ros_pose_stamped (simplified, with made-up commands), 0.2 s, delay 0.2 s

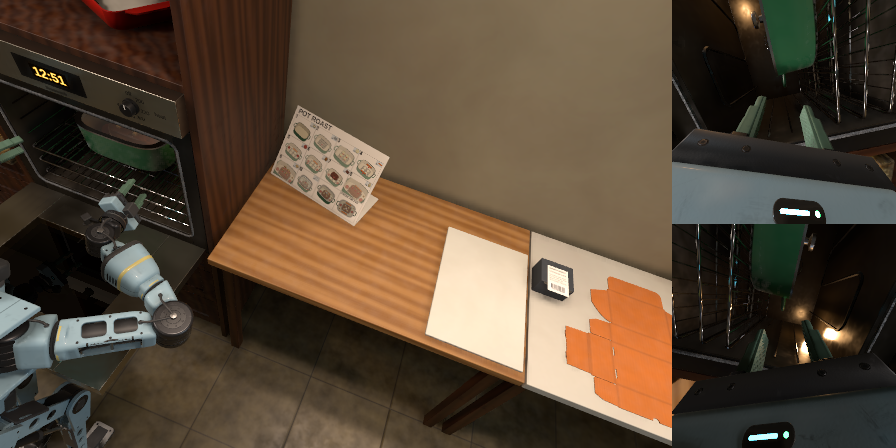R 576 -205 1100, 98 18 -9, 0 42 91, 48. L 582 212 1098, 97 -21 -9, 1 42 -91, 49. Base. Camera -91 -910 2081, 63 8 -77, 31 -94 15
right_pose: {position: {x: 0.5757, y: -0.2054, z: 1.1001}, orientation: {x: 0.340, y: 0.655, z: 0.416, w: 0.531}}
right_gripper: {position: 0.0484}
left_pose: {position: {x: 0.5821, y: 0.2122, z: 1.0980}, orientation: {x: -0.332, y: 0.660, z: -0.424, w: 0.523}}
left_gripper: {position: 0.0489}
base: {forward: 0.0000, left: 0.0000, turn_left: 0.000}

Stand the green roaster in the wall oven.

finished: true
